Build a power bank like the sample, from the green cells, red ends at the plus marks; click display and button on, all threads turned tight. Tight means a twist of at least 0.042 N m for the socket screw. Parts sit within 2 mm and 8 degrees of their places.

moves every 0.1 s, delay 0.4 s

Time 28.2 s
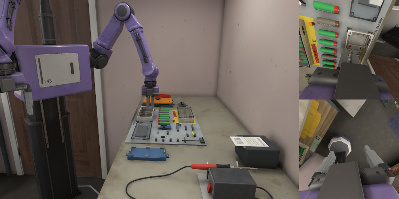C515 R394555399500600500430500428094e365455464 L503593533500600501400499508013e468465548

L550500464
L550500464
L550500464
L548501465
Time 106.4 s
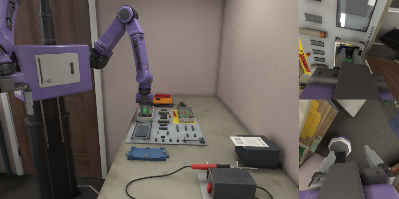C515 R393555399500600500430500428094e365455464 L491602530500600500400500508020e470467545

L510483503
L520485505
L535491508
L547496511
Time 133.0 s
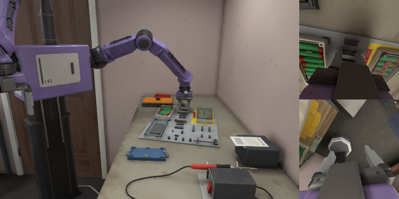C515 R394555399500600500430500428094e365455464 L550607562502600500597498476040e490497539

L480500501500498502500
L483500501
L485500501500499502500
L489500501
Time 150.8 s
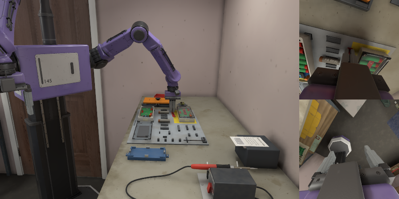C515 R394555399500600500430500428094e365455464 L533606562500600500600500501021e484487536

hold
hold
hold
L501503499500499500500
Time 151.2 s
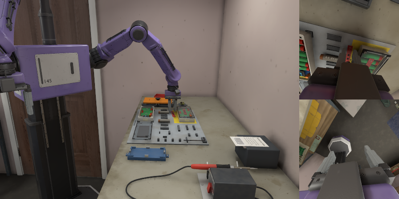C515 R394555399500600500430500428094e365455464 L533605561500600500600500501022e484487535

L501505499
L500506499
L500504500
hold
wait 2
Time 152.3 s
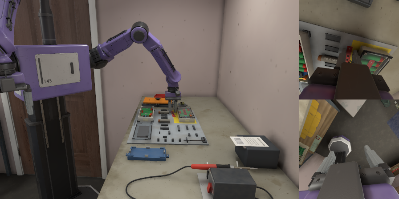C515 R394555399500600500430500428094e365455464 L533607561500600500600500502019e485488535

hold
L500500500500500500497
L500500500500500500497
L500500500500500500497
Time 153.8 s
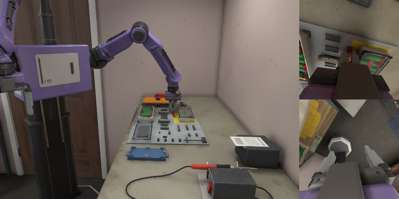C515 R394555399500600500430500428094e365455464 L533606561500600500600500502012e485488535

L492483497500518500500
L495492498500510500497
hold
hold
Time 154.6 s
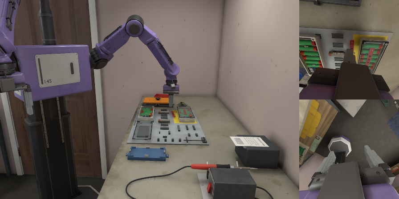C515 R394555399500600500430500428094e365455464 L531597560500600500598500482000e479480534

L505516499500489501500
L503519500
L501517500
L500513500
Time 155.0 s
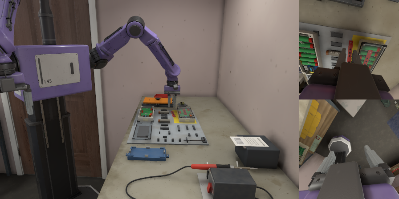C515 R393555399500600500430500428094e365455464 L532599560500600500600500496022e481483533

hold
L499503500
hold
hold
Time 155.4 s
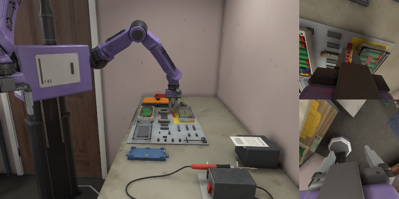C515 R394555399500600500430500428094e365455464 L533605560499600500600501501022e484487534

hold
L500503500
L500506501
L500507501
L500505500
hold
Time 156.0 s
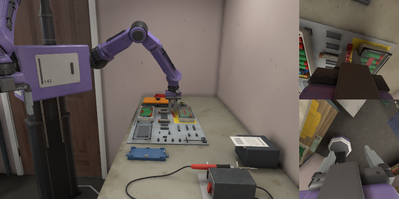C515 R394555399500600500430500428094e365455464 L533606560499600500600501501022e484488534

L499501499500499500497
hold
L499501500500500500497
hold
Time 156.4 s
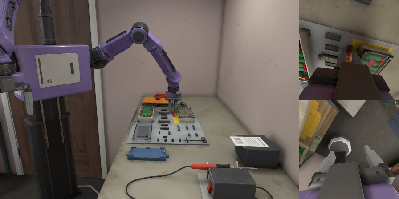C515 R393555399500600500430500428094e365455464 L533607560500600500600500501022e485489534

L499501500500500500497
hold
L500501500500500500497
L500501500500500500497
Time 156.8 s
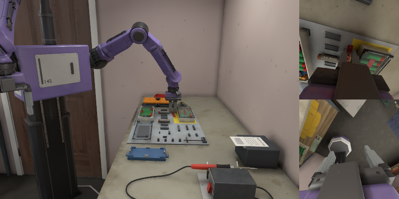C515 R394555399500600500430500428094e365455464 L533607560500600500600500502016e485489534

L500501500500500500497
L500501500500500500497
L500501500500500501497
L500501500500500501497
L500501500500500500497
L500501500500500500497
L500501500500500500497
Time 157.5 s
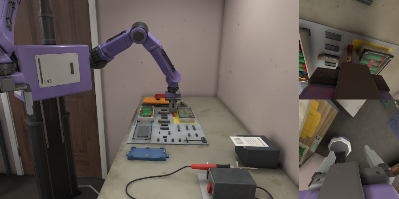C515 R393555399500600500430500428094e365455464 L533607560500600500600500502015e485489534

hold
L500500500
L500499500
L500497500
L500495500
L500495500
L500496500
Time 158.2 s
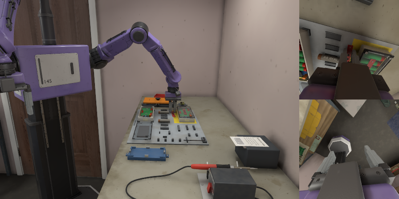C515 R393555399500600500430500428094e365455464 L533607560500600500600500502015e485489534

hold
hold
hold
L500496500
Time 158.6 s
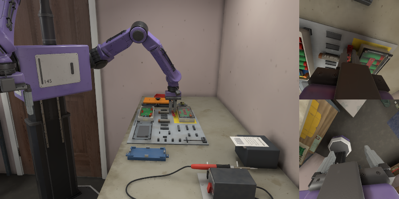C515 R393555399500600500430500428094e365455464 L533606560500600500600500502015e484488534

L500491500
L499484500500502500500
L497479499500506500500
L492477497500517500500
L486478495500530500500
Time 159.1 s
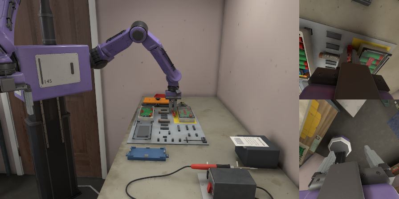C515 R394555399500600500430500428094e365455464 L533604560500600500600500502015e483487534

L481483493500542500500e484477504
L479489492500549500500
L477495492500553501500
L477499492500554501500
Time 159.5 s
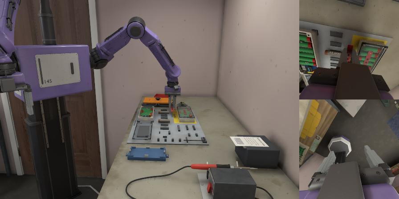C515 R394555399500600500430500428094e365455464 L531597559500600500599500484015e479480534

L476500492500554501500
L476500492500554500500
L476500491500554500500
L477500491500554500500
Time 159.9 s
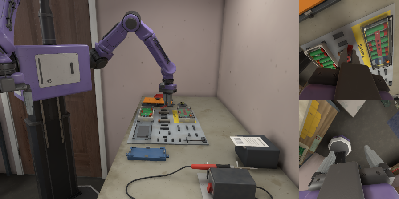C515 R393555399500600500430500428094e365455464 L523594556500600500570500429015e474473538

L477500491500553501500
L477500491500553501500
L477500491500553500500
L477500491500554500500
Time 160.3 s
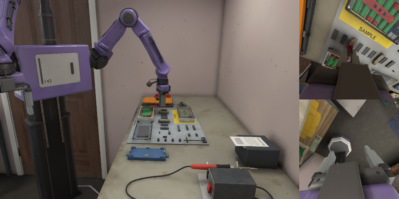C515 R393555399500600500430500428094e365455464 L514594553500600500511500401015e471468544

L476499492500554500500
L476499492500554501500
L477500492500553501500
L477501492500552500500
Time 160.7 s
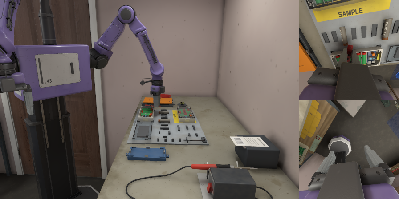C515 R394555399500600500430500428094e365455464 L506594550500600500447500415015e467465550

L480504492499547500500
L482508493499540500500
L488512496500526500500
L493514498500514500500
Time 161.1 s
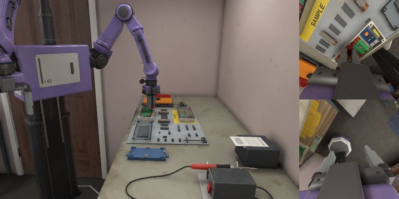C515 R394555399500600500430500428094e365455464 L498594547500600500406500466015e465463555

L498512499
L500508499500502500500
hold
hold
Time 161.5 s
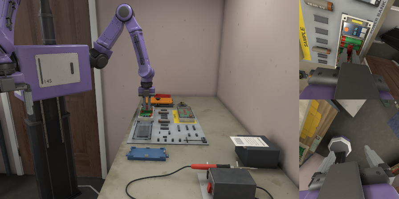C515 R393555399500600500430500428094e365455464 L493598545500600500400500504015e466464556

hold
L500502501
L500504501
L500505501
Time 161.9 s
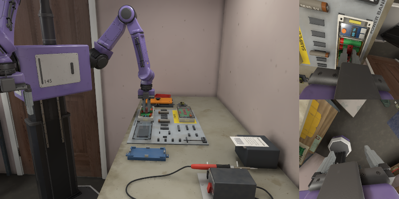C515 R394555399500600500430500428094e365455464 L493600545500600500400500505015e468465555

L500504500
hold
hold
hold
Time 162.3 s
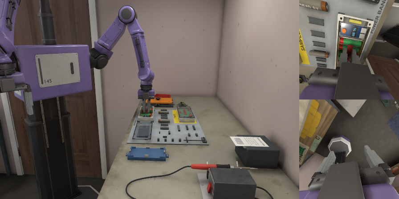C515 R394555399500600500430500428094e365455464 L493601545500600500400500505015e469466555

hold
L500502500
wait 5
L499502500
hold
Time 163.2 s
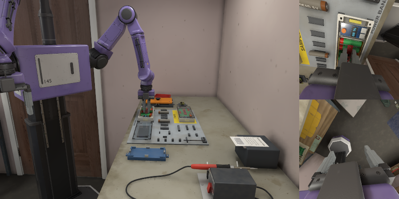C515 R393555399500600500430500428094e365455464 L493601545501600500400501505015e469466555

hold
L500502499
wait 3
L500500500
hold
L500501501
hold
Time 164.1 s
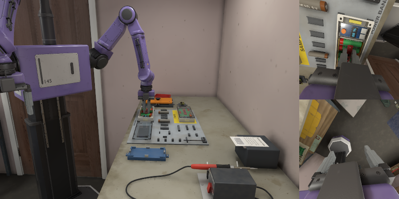C515 R394555399500600500430500428094e365455464 L493601545500600500400500505015e469466555

hold
hold
L500500500500500500510
L500500500500500500505
hold
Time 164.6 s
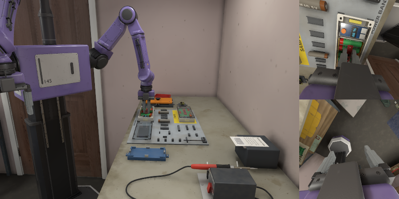C515 R393555399500600500430500428094e365455464 L493602545500600500400500505015e470467555

hold
L500498500
L500495500
L500489499
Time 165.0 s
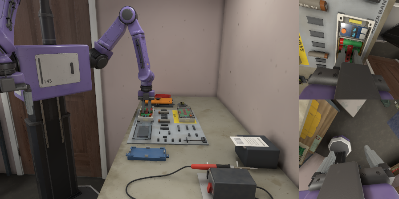C515 R394555399500600500430500428094e365455464 L493602545500600500400500505020e470467555

L499483498
L499481489500500500510
L498484476
L498489460500500500515
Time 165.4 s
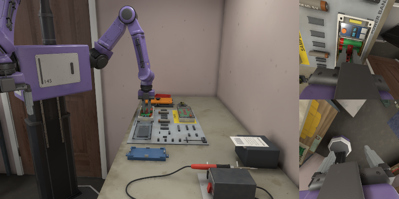C515 R394555399500600500430500428094e365455464 L493600545500600500400500505020e468466555

L497495448
L496498439500500500515
L495500436
L495500435499500500515
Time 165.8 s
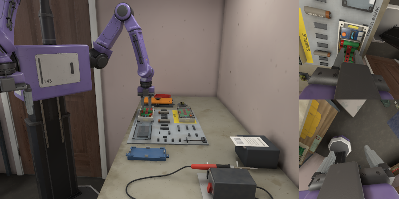C515 R393555399500600500430500428094e365455464 L492594538500600500400500505046e463462553

L495500435
L496501436499500500514
L496501437
L497506446499500501504
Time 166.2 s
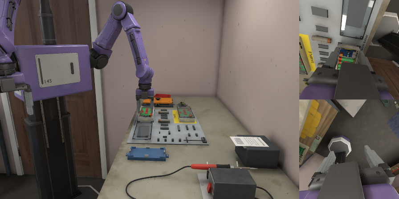C515 R394555399500600500430500428094e365455464 L491594516501600501400501505075e463463539

L497514460
L498520476
L500520489
L500514497
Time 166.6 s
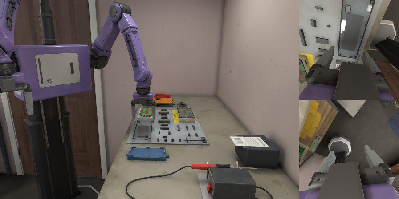C515 R393555399500600500430500428094e365455464 L490594494500600500400500505093e461467526

hold
L500502500500500499500
hold
hold
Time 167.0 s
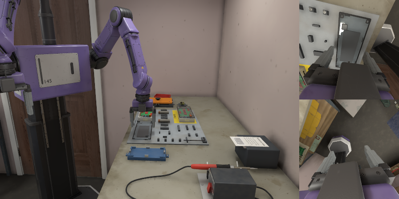C515 R394555399500600500430500428094e365455464 L489601488500600500400500505093e464473520

hold
L500505500
L500510500
L500511500
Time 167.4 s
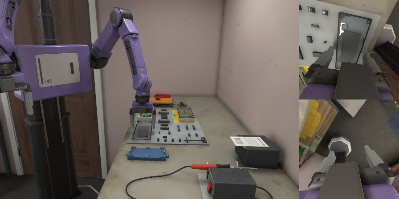C515 R393555399500600500430500428094e365455464 L489601488501600500400501505093e464473519

L501508500
hold
L500502500
hold
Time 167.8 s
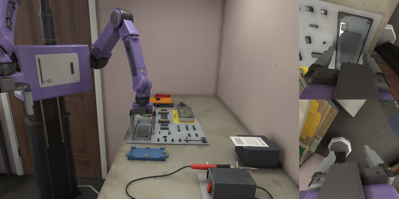C515 R393555399500600500430500428094e365455464 L489604488500600500400500505093e465475518

L500500500500500500497
hold
L500500500500500500497
hold
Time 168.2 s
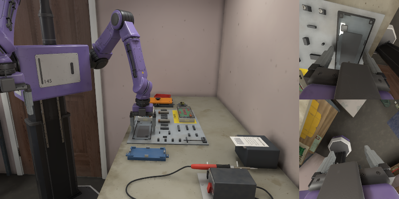C515 R393555399500600500430500428094e365455464 L490605488500600500400500505093e465476517

L500500500500500500497
hold
L500500500500500500497
hold
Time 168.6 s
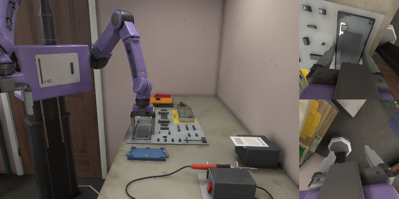C515 R394555399500600500430500428094e365455464 L490605488500600500400500505087e465476517

L500500500500500500497
L500500500500500500497
L500500500500500500497
L500500500500500500497
L500500500500500500497
L500500500500500500497
L500500500500500500497
L500500500500500500497
L500498500500500500497
L500496500500500500497
L500490501500499500497
L499482501500500500497
L500474508500500500497
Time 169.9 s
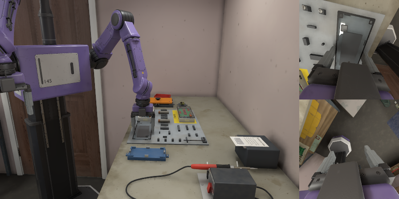C515 R394555399500600500430500428094e365455464 L490605488500600500400500505083e465476517

L500468518500500500497
L502471533500500500497
L503481548500500500497
L504492559500500501497
